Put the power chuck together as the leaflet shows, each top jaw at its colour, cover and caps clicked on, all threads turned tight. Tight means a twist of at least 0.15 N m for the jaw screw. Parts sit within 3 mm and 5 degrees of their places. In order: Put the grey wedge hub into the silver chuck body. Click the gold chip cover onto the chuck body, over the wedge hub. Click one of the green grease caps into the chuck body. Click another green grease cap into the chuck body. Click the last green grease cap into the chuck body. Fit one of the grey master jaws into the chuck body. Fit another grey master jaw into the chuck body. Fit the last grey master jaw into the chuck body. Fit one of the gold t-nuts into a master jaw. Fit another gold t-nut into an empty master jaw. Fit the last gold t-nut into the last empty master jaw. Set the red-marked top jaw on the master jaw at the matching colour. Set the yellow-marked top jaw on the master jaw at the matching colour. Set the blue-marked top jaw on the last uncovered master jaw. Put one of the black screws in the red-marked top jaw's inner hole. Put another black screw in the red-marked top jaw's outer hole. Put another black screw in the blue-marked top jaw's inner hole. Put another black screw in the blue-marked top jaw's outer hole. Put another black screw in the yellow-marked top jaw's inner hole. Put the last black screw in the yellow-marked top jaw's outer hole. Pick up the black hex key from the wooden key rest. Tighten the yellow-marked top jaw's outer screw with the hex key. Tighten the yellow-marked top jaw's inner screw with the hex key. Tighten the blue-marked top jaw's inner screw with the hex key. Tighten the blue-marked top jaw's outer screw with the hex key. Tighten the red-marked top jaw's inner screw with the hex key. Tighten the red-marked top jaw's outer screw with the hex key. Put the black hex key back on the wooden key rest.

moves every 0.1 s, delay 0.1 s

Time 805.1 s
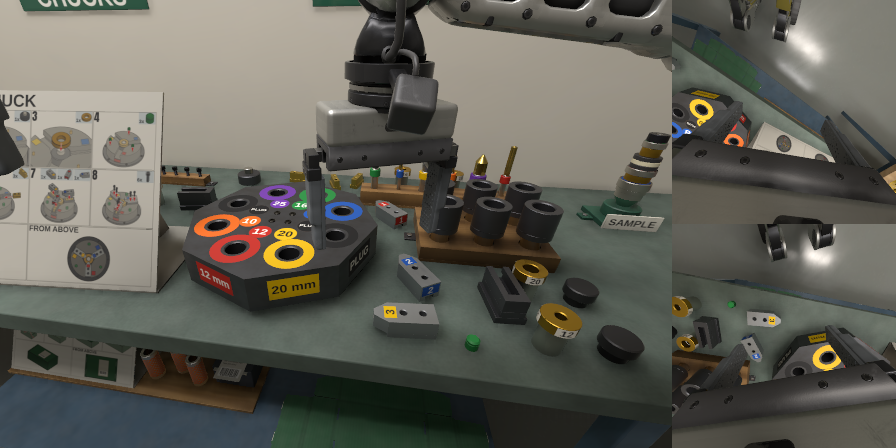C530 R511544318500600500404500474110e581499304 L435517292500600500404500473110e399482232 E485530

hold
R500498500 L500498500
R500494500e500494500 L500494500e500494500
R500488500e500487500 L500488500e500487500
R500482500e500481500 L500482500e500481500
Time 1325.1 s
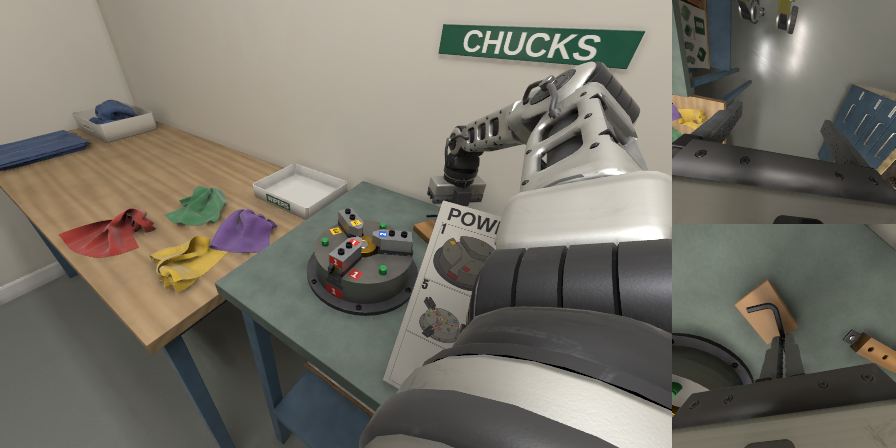C535 R568612404500600500599500514006e568525339 L410515238500600500440500420110e417480169 E447536

R506506499500479500500
R503513500500490500500
R502511500500496500500
hold
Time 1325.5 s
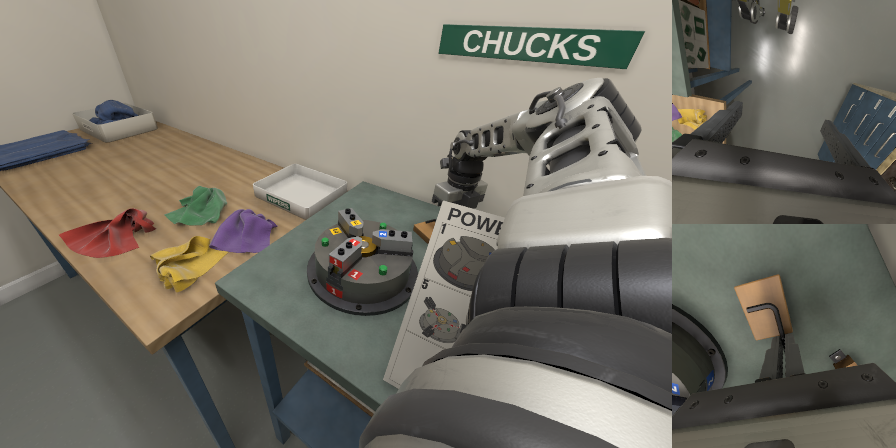C535 R570615404500600499592500540006e570529339 L410515238500600500440500420110e417480169 E447536

hold
hold
hold
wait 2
R499502500499500499500
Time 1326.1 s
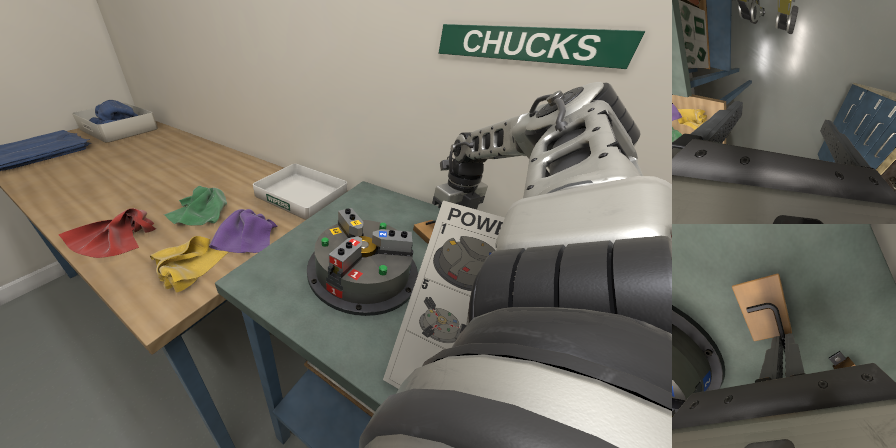C535 R571616404500600500591500541006e570530338 L410515238500600500440500420110e417480169 E447536

R499503500
R500505500499500499500
R500505501
R500506500
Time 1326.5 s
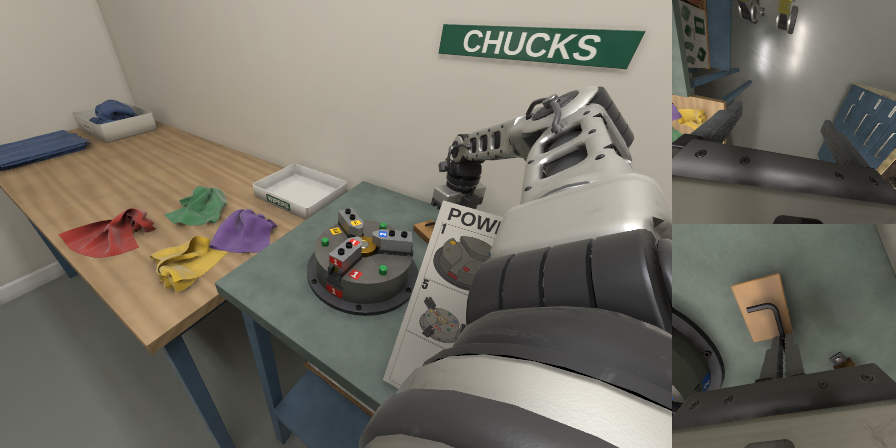C535 R570617404501600498591500541006e569531339 L410515238500600500440500420110e417480169 E447536

R499505500
R500503500
hold
hold
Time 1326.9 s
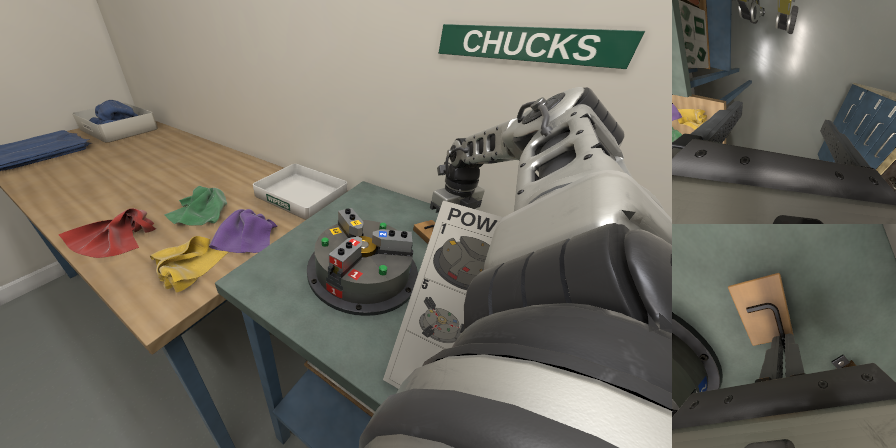C535 R570619404501600498591500541006e568532340 L410515238500600500440500420110e417480169 E447536

R500501500500501499515
hold
R500500500499500500500
hold
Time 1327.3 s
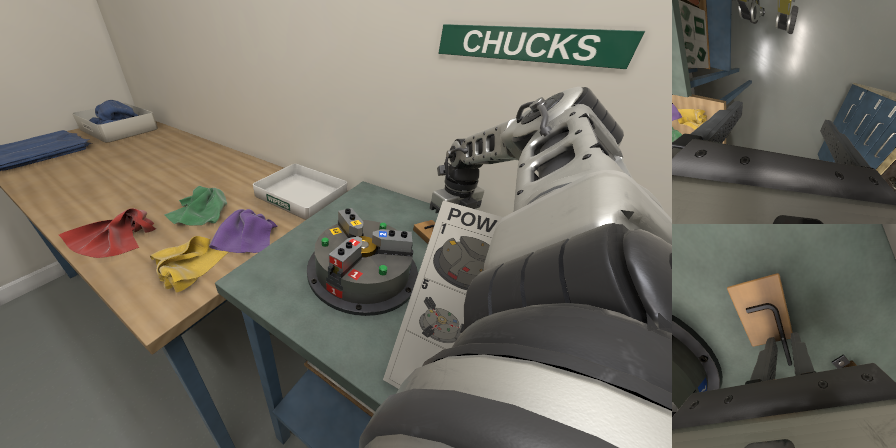C535 R570619404502600499592499540021e568531340 L410515238500600500440500420110e417480169 E447536

R500498500
R500493500
R500487500
R499485500
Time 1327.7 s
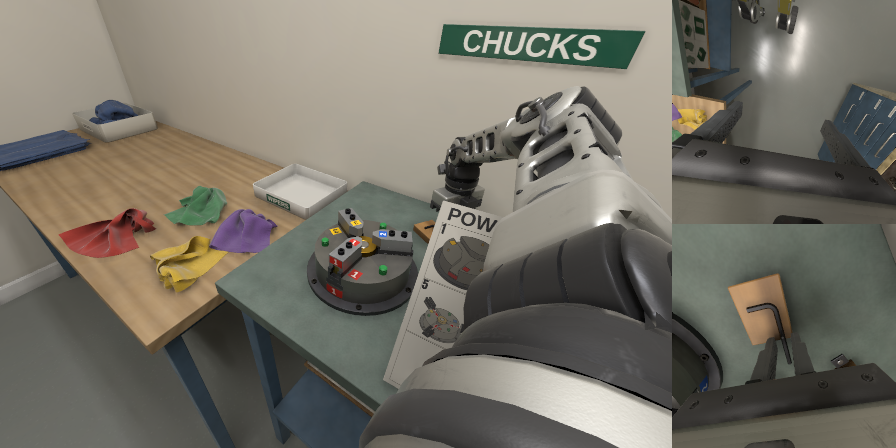C535 R570618404501600498592500540021e568531340 L410515238500600500440500420110e417480169 E447536

R499487500
Re504499497
R500498500
hold
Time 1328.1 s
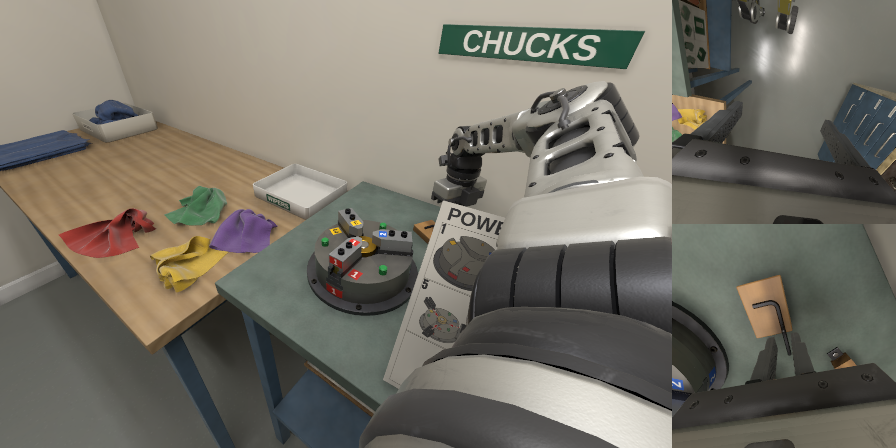C535 R570612404501600498591500540021e571530338 L410515238500600500440500420110e417480169 E447536

hold
R499489500500500500510
R499477500500500500530
R500464501
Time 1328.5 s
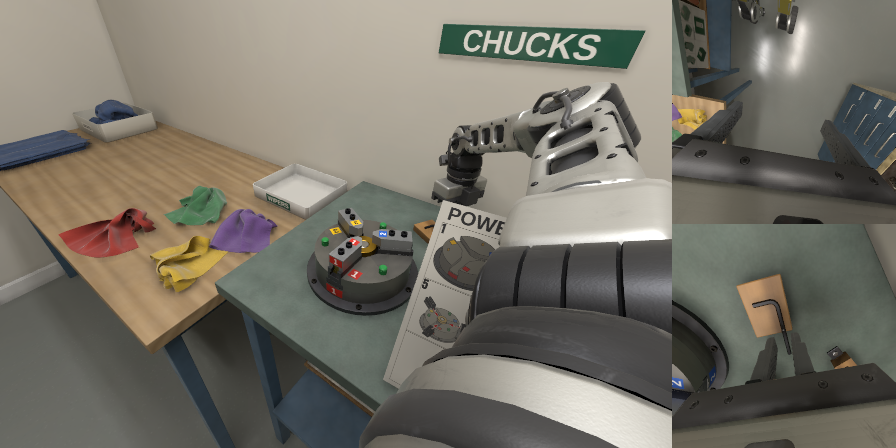C535 R570611404502600498592500540029e571529338 L410515238500600500440500420110e417480169 E447536

R501459500500500500509
R500464499
R500475499
R500488500
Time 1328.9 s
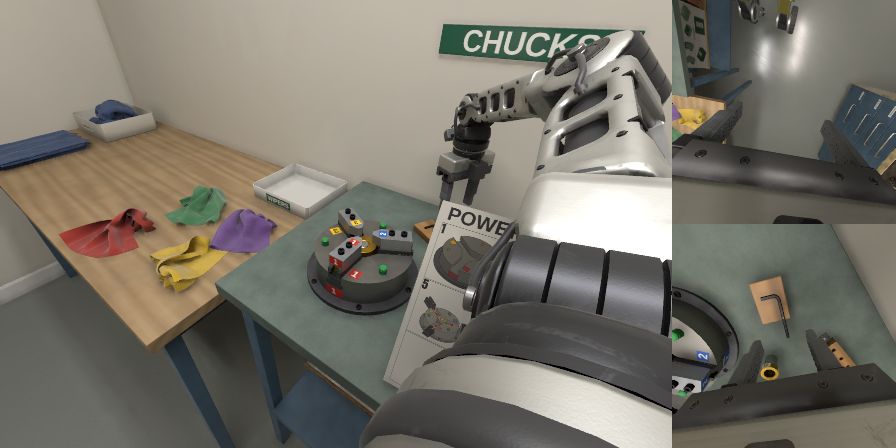C535 R570595404501600498592499540060e570517337 L410515238500600500440500420110e417480169 E447536

hold
hold
hold
hold
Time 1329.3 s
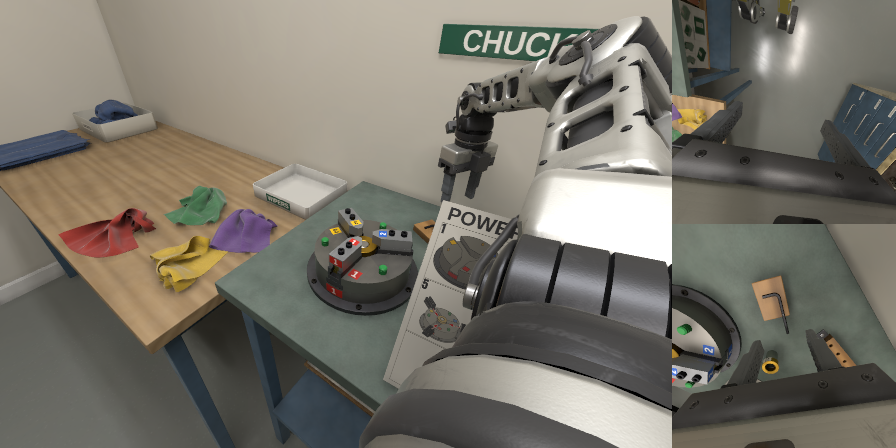C535 R570592404501600498592500540060e570515336 L410515238500600500440500420110e417480169 E447536

R500500500
hold
hold
hold
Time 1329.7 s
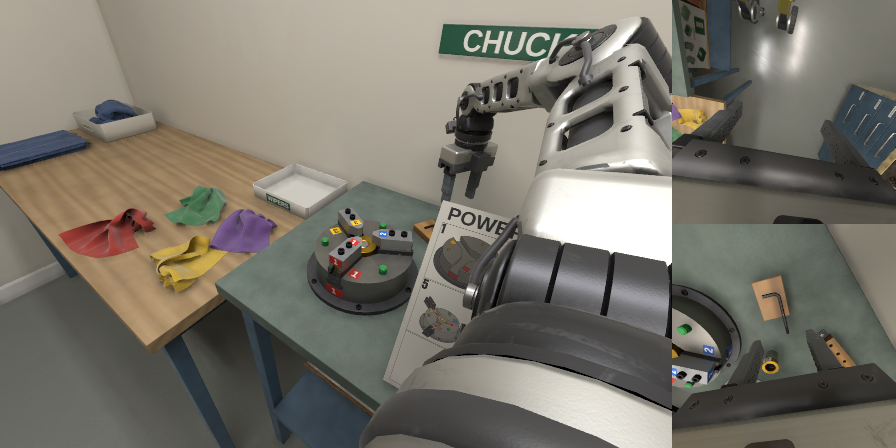C535 R570592404501600498592500540060e570515336 L410515238500600500440500420110e417480169 E447536

hold
hold
hold
hold
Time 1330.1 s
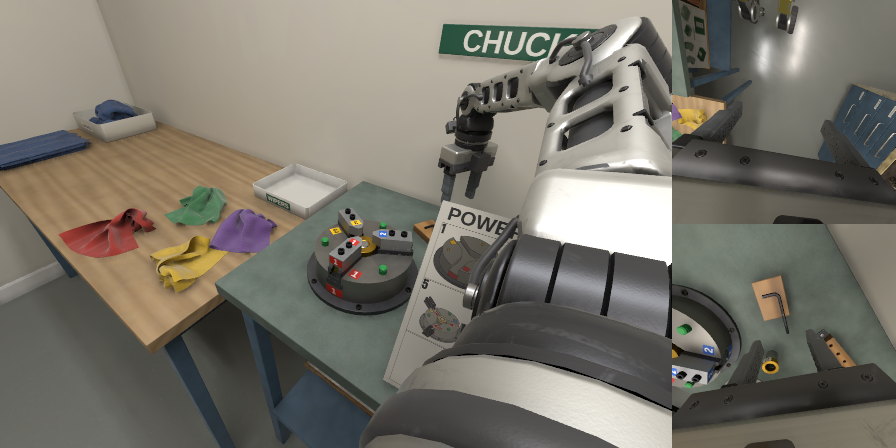C535 R570592404501600498592500540060e570515336 L410515238500600500440500420110e417480169 E447536

done
